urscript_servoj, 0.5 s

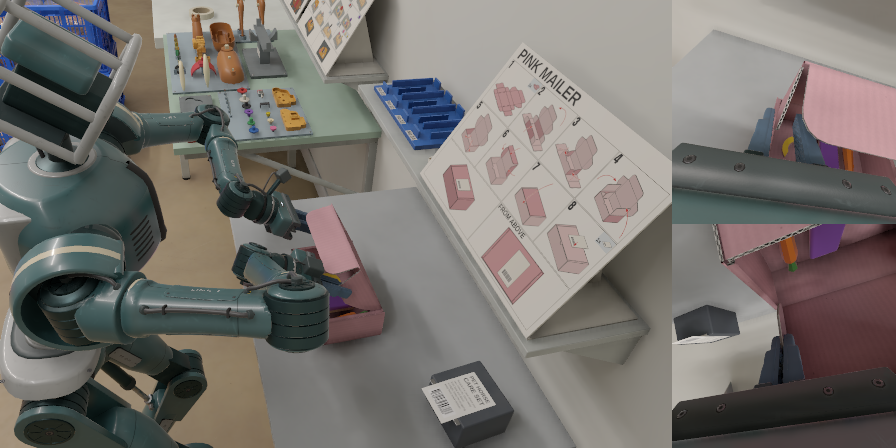R joints 99 25 -122 125 -158 87 123, 492 -92 143, 87 -5 -49, 8 100 4, 2. L joints 67 39 -89 128 8 -91 92, 486 113 145, 87 3 -50, 5 -100 3, 24. Torso joints 379. Base. Camera 215 -849 981, 24 73 -64, 96 -26 6
servoj([1.7296, 0.4370, -2.1344, 2.1747, -2.7586, 1.5100, 2.1469]) # right
rq_move(250) # right
servoj([1.1679, 0.6763, -1.5553, 2.2374, 0.1309, -1.5886, 1.6033]) # left
rq_move(199) # left
set_torso([0.379])
set_base([0.000, 0.000, 0.0000])

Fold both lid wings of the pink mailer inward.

servoj([1.7297, 0.4379, -2.1332, 2.1737, -2.7551, 1.5069, 2.1458]) # right
rq_move(255) # right
servoj([1.3302, 0.7663, -1.4480, 2.4642, 0.5150, -1.6245, 1.3594]) # left
rq_move(208) # left
set_base([0.000, 0.000, 0.0001])
